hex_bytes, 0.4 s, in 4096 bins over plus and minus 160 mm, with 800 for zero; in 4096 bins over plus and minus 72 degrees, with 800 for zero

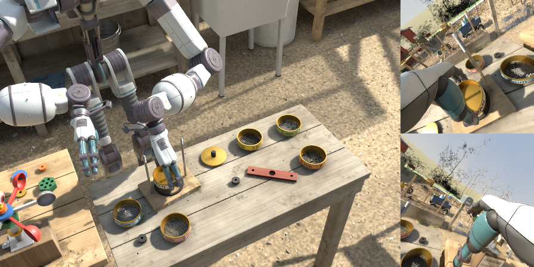R -406 1064 925, 12 79 -60, 16 -61 -78, 119, tips 21 -14 152, 33 129 154, 9 130 155. L -186 1226 1013, 0 100 0, -54 0 84, 95, tips 22 -1 154, 34 -117 155, 8 -117 154. Base. Camera 2088, -4 71 70, 100 5 0

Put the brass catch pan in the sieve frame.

8008008008008008000008008008008008008008008008008067F192680080080053780280D8037F880E8068138027FF800800800
